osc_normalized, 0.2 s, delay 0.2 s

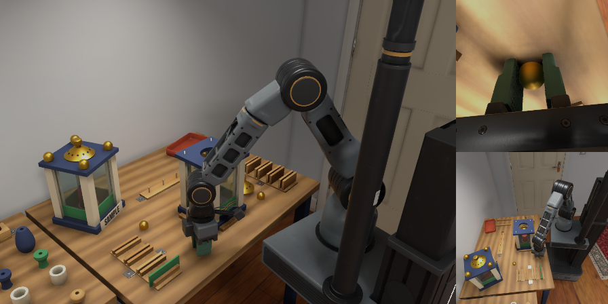R 273 328 793, 0 1 -100, -97 24 0, 25. Base. Camera -392 776 1516, 69 -55 -48, -61 -79 2

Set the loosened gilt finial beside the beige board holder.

[0.000, 0.000, 0.000, 0.000, 0.000, 0.000, 0.15, 0.000, 0.000, 0.000]
